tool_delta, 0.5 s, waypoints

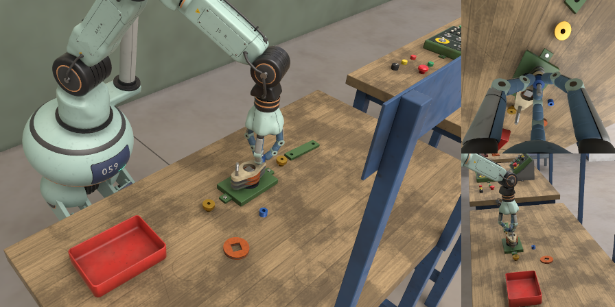R 111 713 913, 1 100 1, 69 0 -73, 14, tips 0 -14 146, 14 7 146, -14 7 147. Base. Camera 791, 3 61 79, 100 -5 0

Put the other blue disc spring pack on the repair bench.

R500500478500500500486t500508496i488494494m512495494 B500500500
